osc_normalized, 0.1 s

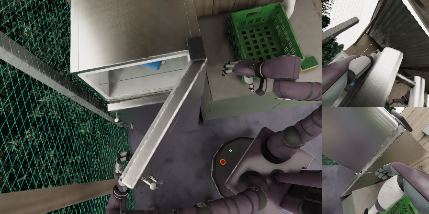R 443 -154 1282, 0 0 -100, 100 0 0, 114, tips 15 -24 137, 21 109 141, 4 109 141, -13 110 136, -28 111 118. L 551 366 1363, -34 -92 18, -77 17 -62, 0, tips 72 -108 90, 22 -80 119, 5 -84 127, -13 -78 121, -31 -67 103. Camera 391 266 2145, 29 -14 -95, -78 -60 -15

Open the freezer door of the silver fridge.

[0.004, 0.000, -0.001, 0.000, 0.000, 0.000, -1.00, 0.000, 0.000, 0.000, 0.000, 0.000, 0.000, 0.000, 0.000, 0.000, 0.000, 0.000, 0.000, 0.000, 0.000, 0.000, -0.098, -0.111, 0.015, 0.056, 0.009, -0.022, 1.00, 0.000, 0.000, 0.000, 0.000, 0.000, 0.000, 0.000, 0.000, 0.000, 0.000, 0.000, 0.000, 0.000, 0.000, 0.000]
